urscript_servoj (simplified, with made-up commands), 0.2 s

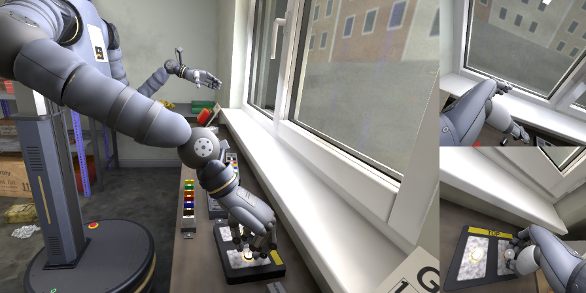R joints 51 68 -79 67 61 -29 39, 557 -572 46, -1 0 -100, 93 -37 -1, 16, tips 14 30 124, 24 60 125, 6 60 125, -10 43 56, -22 41 51. L joints 3 20 9 130 38 -63 57, 526 211 294, 45 -74 -50, -88 -46 -11, 96, tips 15 12 123, 21 -106 124, 4 -106 125, -13 -107 122, -28 -104 102. Torso joints 706. Camera 442 -927 376, 12 94 -32, 99 -11 5
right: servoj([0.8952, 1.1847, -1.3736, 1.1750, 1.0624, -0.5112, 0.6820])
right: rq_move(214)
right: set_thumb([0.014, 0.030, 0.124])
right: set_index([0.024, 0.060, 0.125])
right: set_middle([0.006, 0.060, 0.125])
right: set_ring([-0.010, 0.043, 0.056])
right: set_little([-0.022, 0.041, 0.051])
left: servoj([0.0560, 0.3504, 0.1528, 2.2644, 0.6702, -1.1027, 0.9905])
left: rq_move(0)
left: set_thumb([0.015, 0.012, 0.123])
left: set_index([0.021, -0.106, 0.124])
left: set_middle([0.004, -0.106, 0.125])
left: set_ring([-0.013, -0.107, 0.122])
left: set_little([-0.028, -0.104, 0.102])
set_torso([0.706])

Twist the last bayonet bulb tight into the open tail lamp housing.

right: servoj([0.7760, 1.1326, -1.1741, 1.2159, 0.7577, -0.7421, 1.1012])
right: rq_move(252)
right: set_thumb([0.016, 0.047, 0.118])
right: set_index([0.023, 0.053, 0.123])
right: set_middle([0.005, 0.049, 0.120])
right: set_ring([-0.010, 0.042, 0.056])
right: set_little([-0.021, 0.041, 0.051])
left: servoj([0.0579, 0.3499, 0.1509, 2.2618, 0.6690, -1.1026, 0.9905])
